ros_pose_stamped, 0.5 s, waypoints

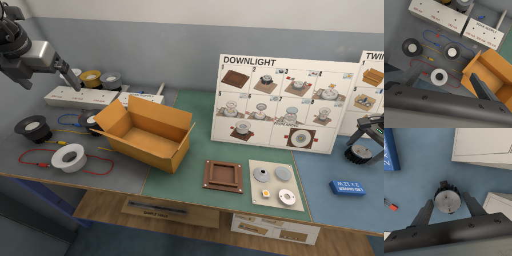R 526 -517 833, 0 0 -100, 95 31 0, 71. L 474 413 1059, 33 15 -93, 17 -98 -9, 110. Base. Head 6 46. Camera 120 9 1306, 69 7 -72, 11 -99 0
right_pose: {position: {x: 0.5262, y: -0.5175, z: 0.8331}, orientation: {x: 0.589, y: 0.808, z: 0.001, w: 0.002}}
right_gripper: {position: 0.0714}
left_pose: {position: {x: 0.4741, y: 0.4126, z: 1.0589}, orientation: {x: -0.980, y: -0.077, z: -0.173, w: 0.062}}
left_gripper: {position: 0.1100}
base: {forward: 0.0000, left: 0.0000, turn_left: 0.000}
head: {pan: 0.106, tilt: 0.802}

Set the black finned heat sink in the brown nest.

right_pose: {position: {x: 0.5235, y: -0.5129, z: 0.8496}, orientation: {x: 0.591, y: 0.807, z: 0.004, w: 0.006}}
right_gripper: {position: 0.0470}
left_pose: {position: {x: 0.4741, y: 0.4127, z: 1.0589}, orientation: {x: -0.980, y: -0.077, z: -0.173, w: 0.062}}
head: {pan: 0.105, tilt: 0.802}
